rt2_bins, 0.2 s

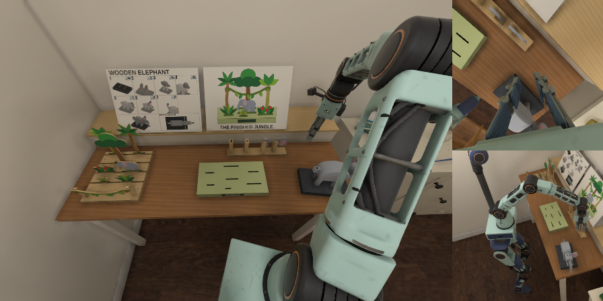R 602 -83 204, 1 5 -100, 96 -29 0, 32. Base. Camera -6 153 746, 61 15 -78, 24 -97 0

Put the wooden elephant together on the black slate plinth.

0 138 160 117 130 127 182 196 128 128 128
